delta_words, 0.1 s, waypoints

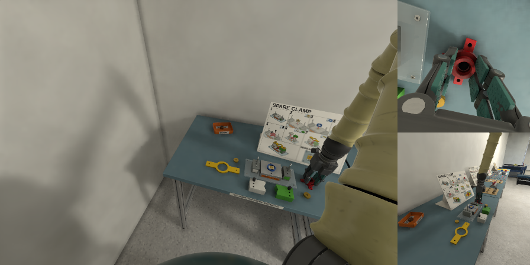R 553 667 461, 1 100 1, 95 0 -30, 30. Base. Camera 698, 0 63 78, 100 0 0

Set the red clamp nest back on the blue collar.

R up 8 cw 1 close 6 B500500500
